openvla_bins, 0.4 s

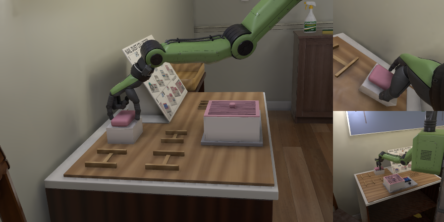R -135 16 1236, 6 95 30, -98 -1 20, 48, tips 15 4 124, 15 89 125, 7 44 74, -10 40 66. Base. Camera 1238, -6 -95 -30

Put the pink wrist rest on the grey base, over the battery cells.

128 128 129 127 128 128 107 128 131 128 128 124 128 128 128 128 128 128 128 128 128 128
